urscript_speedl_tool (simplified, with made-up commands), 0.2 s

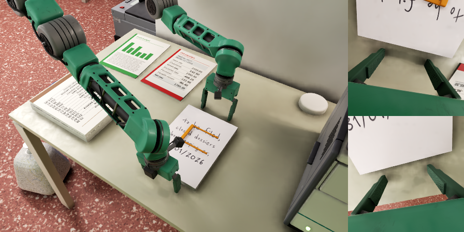R -34 782 467, 7 99 10, 82 0 -57, 104. L 165 784 762, -7 99 -10, -82 -1 57, 104. Base. Camera 801, 0 73 68, 100 0 0

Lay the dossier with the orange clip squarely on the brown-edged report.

right: speedl(in_tool([0.053, -0.001, 0.012, 0.00, 0.00, 0.00]), a=5)
right: rq_move(0)
left: speedl(in_tool([0.053, -0.002, 0.013, 0.00, 0.00, 0.00]), a=5)
left: rq_move(0)
set_base([0.000, 0.000, 0.00])
